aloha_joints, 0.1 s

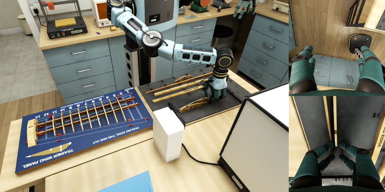R joints 68 -2 -69 44 -121 88 56, 569 -10 882, 1 0 -100, -97 23 -1, 11, tips 19 -14 131, 19 14 131, -19 14 131, -19 -13 131. L joints 57 115 -46 112 -73 97 -87, 303 506 1110, 0 0 -100, 0 -100 0, 112, tips 19 66 131, 19 -66 131, -19 -66 131, -19 66 131. Torso joints 730. Base. Camera 946 -637 1482, -64 40 -66, 55 83 -3
[0.991, 2.009, -0.808, 1.950, -1.266, 1.689, -1.520, 1.00, 0.019, 0.066, 0.131, 0.019, -0.066, 0.131, -0.019, -0.066, 0.131, -0.019, 0.066, 0.131, 1.189, -0.036, -1.209, 0.775, -2.106, 1.539, 0.980, 0.10, 0.019, -0.014, 0.131, 0.019, 0.014, 0.131, -0.019, 0.014, 0.131, -0.019, -0.013, 0.131, 0.730, 0.000, 0.000, 0.000]

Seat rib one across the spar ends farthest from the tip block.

[0.991, 2.009, -0.808, 1.950, -1.266, 1.689, -1.520, 1.00, 0.019, 0.066, 0.131, 0.019, -0.066, 0.131, -0.019, -0.066, 0.131, -0.019, 0.066, 0.131, 1.188, -0.032, -1.209, 0.782, -2.105, 1.542, 0.982, 0.10, 0.019, -0.013, 0.131, 0.019, 0.014, 0.131, -0.019, 0.013, 0.131, -0.019, -0.014, 0.131, 0.730, 0.000, 0.000, 0.000]
